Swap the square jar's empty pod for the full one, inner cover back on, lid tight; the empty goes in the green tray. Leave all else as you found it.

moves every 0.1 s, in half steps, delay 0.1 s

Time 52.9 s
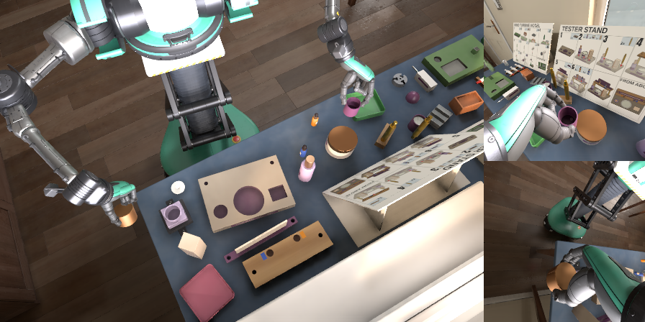C566 R406729313507589454510545589051t515513624i524579625m506580625r490543556l478541551e348669372 L577720395492587451401499516024t515481624i514429625m507455563r490458556l478459551e553660506

L574542569502474499500
L567542563501476498500
L557542554501480498500
L538540534500486500500
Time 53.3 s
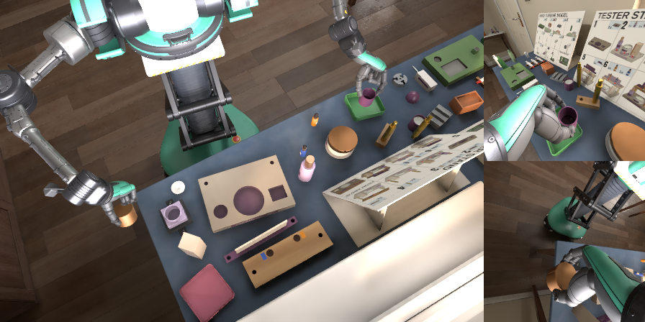C566 R406728313507588454510545589051t515513624i524579625m506580625r490543556l478541551e348669372 L591728408500587451400500499024t515481624i514429625m507455563r490458556l478459551e550657510

L518536516
L503522503
L499508502
hold
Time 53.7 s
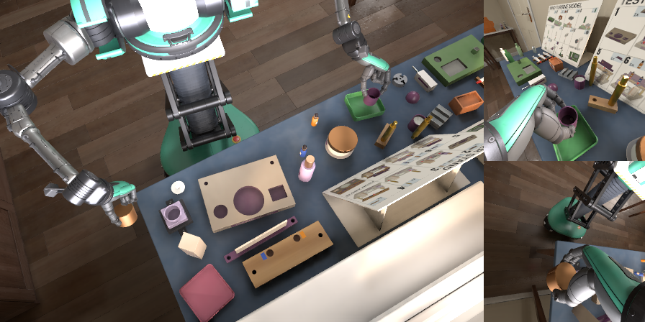C566 R406729313507589454510545589051t515513624i524579625m506580625r490543556l478541551e348669372 L598736414504587451400500491024t515481624i514429625m507455563r490458556l478459551e550658510

hold
hold
Rt499520497m501489497 L500504500
L500508500
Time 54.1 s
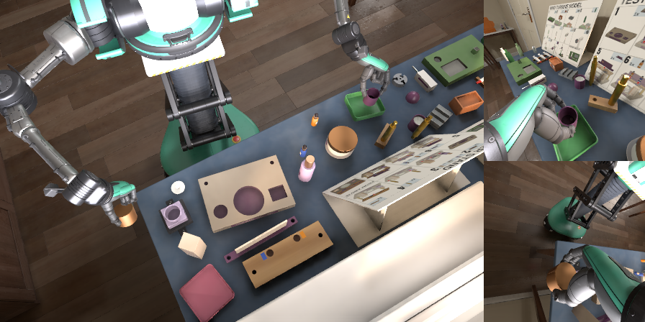C566 R406728313507589454510545589051t515513624i524579625m506580625r490543556l478541551e348669372 L598737414505587451400500490024t515481624i514429625m507455563r490458556l478459551e550658510

L498510499
L498510499
L498510499
Rt502520497 L498510499
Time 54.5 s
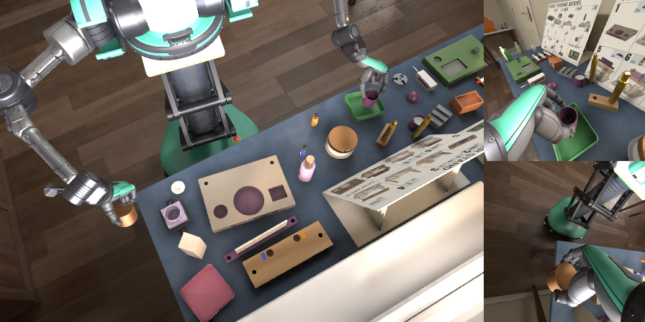C566 R406729313507589454510545589051t513513624i524579625m507581625r490543556l478541551e348669372 L597739414505587452400500491024t515481624i514429625m507455563r490458556l478459551e551659509

L498510501
L499510502
L499508502
L498508499
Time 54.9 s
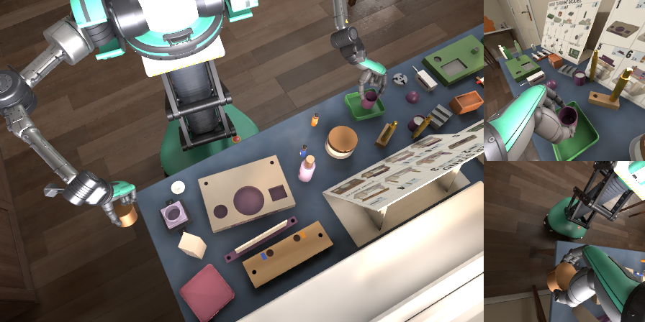C566 R406729313507589454510545589051t514513624i524579625m507581625r490543556l478541551e348669372 L597741414505587452400500490024t515481624i514429625m507455563r490458556l478459551e551660508

Rt503521497 L498510499
L498510499
L498510499
L499510502
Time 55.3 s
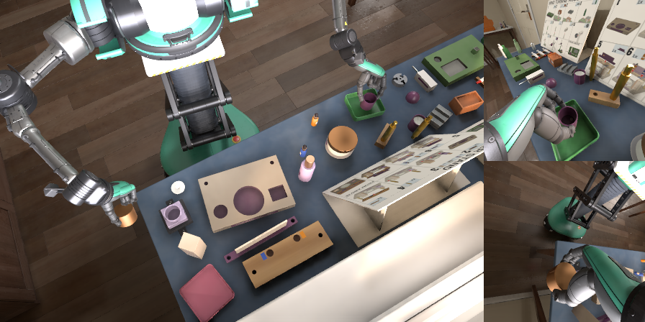C566 R406729313507589454510545589051t515513624i524579625m507580625r490543556l478541551e348669372 L597743414505587452400500491024t515481624i514429625m507455563r490458556l478459551e552660508

L499510502
L500508500
L500508500
L500508500
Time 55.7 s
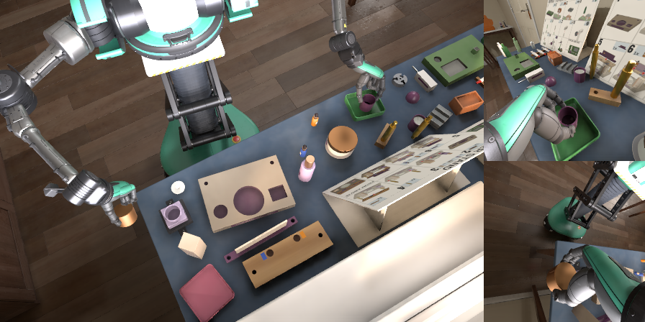C566 R406728313507588454510545589051t515513624i524579625m507580625r490543556l478541551e348669372 L597745414505587451400500491024t515481624i514429625m507455563r490458556l478459551e553661507

L500498500t500483497r500499499l500499500
hold
hold
hold
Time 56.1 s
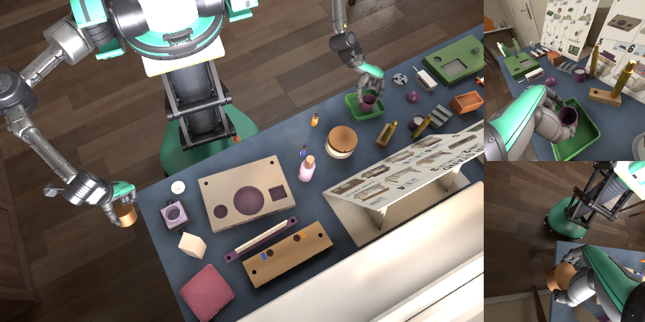C566 R406729313507589454510545589051t515513624i524579625m507580625r490543556l478541551e348669372 L597745414505587451400500491025t515482624i514429625m507455563r490457556l478458551e553661507

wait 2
Lt500487498i502513497
Lt500496499i501505499
Lt500501500i500499500
Lt500501500i500499500
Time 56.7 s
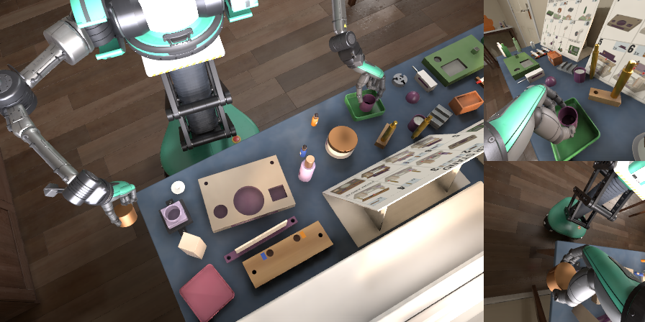C566 R406729313507589454510545589051t515513624i524579625m507580625r490543556l478541551e348669372 L597745414505587452400500491025t515482624i515428625m507455563r490457556l478458551e553661507

Lt500501500i500498500
Lt500502500i500498500
Lt500505500i500493500m500500502r500501501l500501501
Lm500501506r500501502l501503503
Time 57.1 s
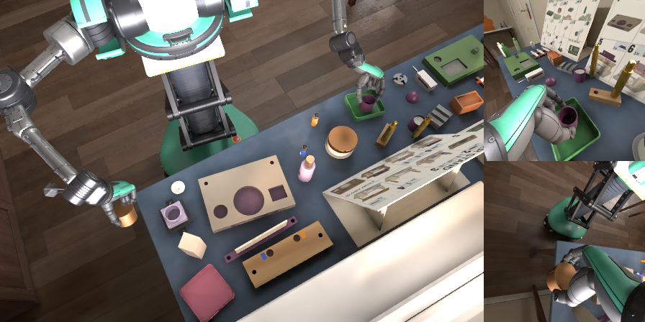C566 R406729313507589454510545589051t515513624i524579625m507580625r490543556l478541551e348669372 L597745414505587452400500491029t515484624i515426626m507455563r490457556l478458551e553661507

Lt500502500m500502507r500502506l501503506
Lm500501507r500501504l501501504
Lt500499500m500500505r500501506l500500502
Lm500499504r500501505l500500502
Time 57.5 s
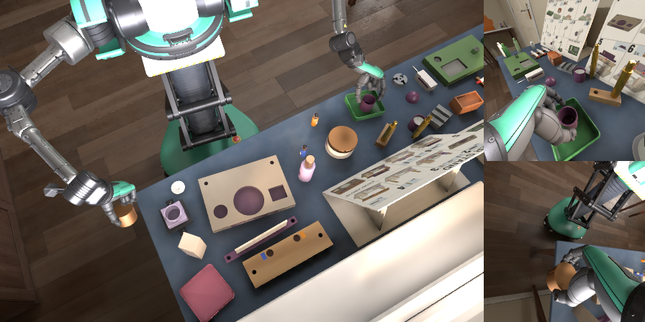C566 R406729313507589454510545589051t515513624i524579625m507580625r490543556l478541551e348669372 L597745414505587452400500491034t515488624i515420626m507457570r490459561l478461556e553661507

hold
hold
L500490500t500502500i500498500r500500501l501500502
L500480500
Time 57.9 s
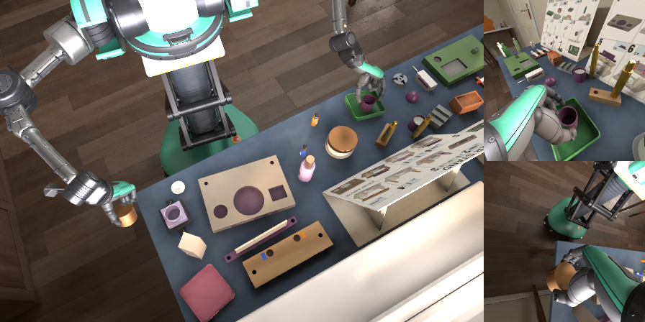C566 R406729313507589454510545589051t515513624i524579625m507580625r490543556l478541551e348669372 L597745414505587452400500491034t515487624i515420626m507456574r490460565l478461557e553661507

L499470502
L504464499l500500501
L529464486500506500500
L560468472498512499500
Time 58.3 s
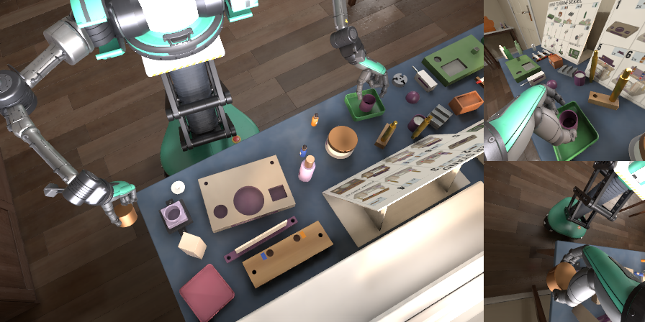C566 R406728313507589454510545589051t515513624i524579625m507580625r490543556l478541551e348669372 L597740414505587451400500491037t515489624i515418626m507456574r490460566l479461559e551659509

L580474461498518501500
L587480458496518501500
L589490457496518499500
L589502459496518499500
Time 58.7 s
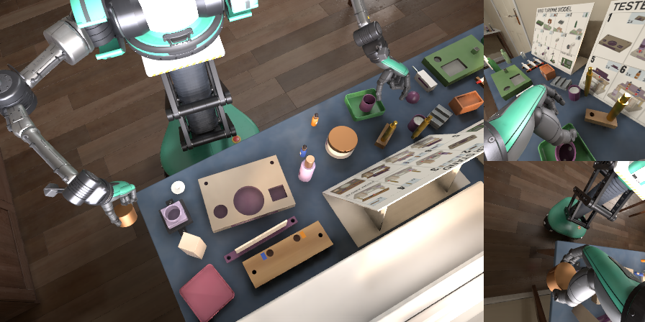C566 R406729313507588454510545589051t515513624i524579625m507580625r490543556l478541551e348669372 L612734407498587450400499502037t515489624i515418626m507456574r490460566l478461559e555661504

L582514461496518499500
L575520465496516499500
L555518474497510497500
L538514484499506498500
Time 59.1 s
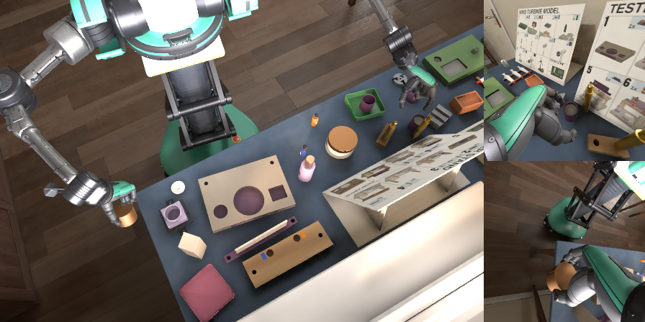C566 R406729313507588454510545589051t515513624i524579625m507580625r490543556l478541551e348669372 L629736398491585449401499515037t515489624i515418626m507456574r490460566l478461559e561668493

L519508493
hold
hold
hold
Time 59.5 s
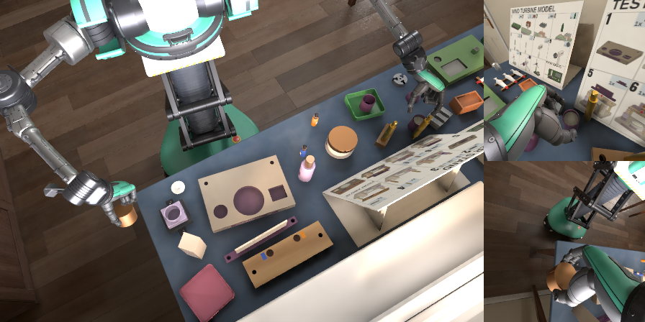C566 R406729313507589454510545589051t515513624i524579625m507580625r490543556l478541551e348669372 L634738396491585448402500518037t515489624i515418626m507456574r490460566l478461559e562672489

hold
hold
hold
L501516490
L503532482
